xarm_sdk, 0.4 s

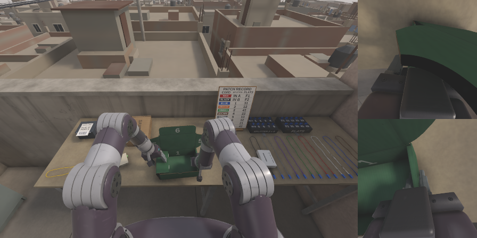R 504 -116 24, 54 4 -84, 8 -100 0, 14. L 471 110 76, 2 -33 -94, 7 -94 33, 64. Base. Camera 22 0 844, 72 -1 -69, -1 -100 0
right.set_servo_cartesian([503.8, -116.4, 24.0, 179.8, -32.8, 4.5])
right.set_gripper_position(124)
left.set_servo_cartesian([470.7, 109.7, 75.7, 160.6, 0.2, 4.2])
left.set_gripper_position(579)
base.move(0.0, 0.0, 0.0)

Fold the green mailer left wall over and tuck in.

right.set_servo_cartesian([505.0, -117.9, 13.3, 179.8, -34.6, 4.3])
right.set_gripper_position(84)
left.set_servo_cartesian([473.2, 102.2, 70.6, 173.0, -2.6, 4.5])
left.set_gripper_position(507)
